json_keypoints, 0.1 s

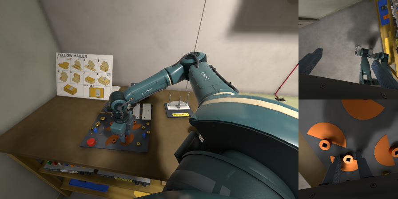R 399 -242 24, 0 0 -100, 42 -91 0, 33. L 402 420 359, 0 0 -100, 0 -100 0, 110. Base. Head -48 37. Camera 87 -65 496, 53 -59 -60, -74 -67 0
{"right": {"points": [399.2, -241.8, 143.5, 388.0, -217.8, 23.5, 410.2, -266.0, 23.5]}, "left": {"points": [402.4, 420.5, 478.7, 402.4, 355.5, 358.7, 402.4, 485.5, 358.7]}, "base": [0.0, 0.0, 0.000], "head": [-0.838, 0.645]}

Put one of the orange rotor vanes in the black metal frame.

{"right": {"points": [399.2, -241.7, 144.2, 392.9, -228.2, 24.2, 405.5, -255.5, 24.2]}, "base": [0.0, 0.1, 0.000]}
